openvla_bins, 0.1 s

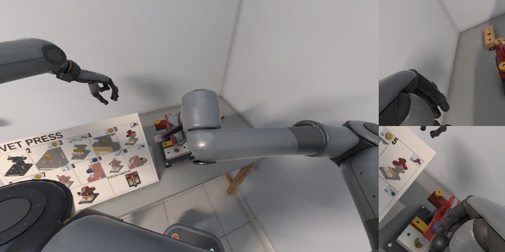R -39 44 444, -1 70 71, -42 -65 63, 25, tips 16 26 123, 25 68 125, 6 67 124, -13 42 58. L -334 -112 528, 0 69 72, -55 60 -58, 19, tips 17 -29 123, 25 -65 124, 6 -65 125, -13 -40 66. Base. Head 14 46. Camera 1334, 0 -69 -72

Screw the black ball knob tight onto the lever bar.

128 128 128 128 130 129 58 128 126 128 128 130 128 128 129 128 128 127 127 128 128 128 128 128 128 51 128 128 128 128 128 128 128 128 128 128 128 128 128 128 128 128 128
